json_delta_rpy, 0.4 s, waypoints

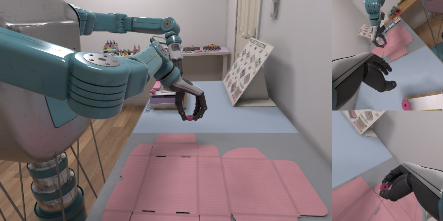R 496 56 114, 0 0 -100, 97 24 0, 18, tips 15 28 125, 24 62 126, 6 61 125. L 430 338 168, 0 -1 -100, -34 94 -1, 30, tips 15 -24 124, 24 -69 126, 6 -69 126. Base. Camera 514 -613 418, -13 91 -39, 99 11 -6

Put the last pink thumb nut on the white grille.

{"right": {"position": {"x": -13.2, "y": 48.4, "z": 5.3}, "rotation": {"roll": 0.2, "pitch": -0.4, "yaw": 1.8}, "grip": 0.04, "thumb": {"thumb_x": 1.8, "thumb_y": 9.2, "thumb_z": -2.1}, "index": {"index_x": -0.5, "index_y": -6.3, "index_z": -1.6}, "middle": {"middle_x": -0.1, "middle_y": -2.9, "middle_z": -1.1}}, "left": {"position": {"x": -0.1, "y": 0.0, "z": 0.0}, "thumb": {"thumb_x": -0.1, "thumb_y": 0.6, "thumb_z": 0.1}, "index": {"index_x": 0.5, "index_y": -0.7, "index_z": -0.1}, "middle": {"middle_x": 0.0, "middle_y": -0.5, "middle_z": 0.1}}, "base": {"forward": 0.0, "left": 1.1, "turn_left": 0.0}}
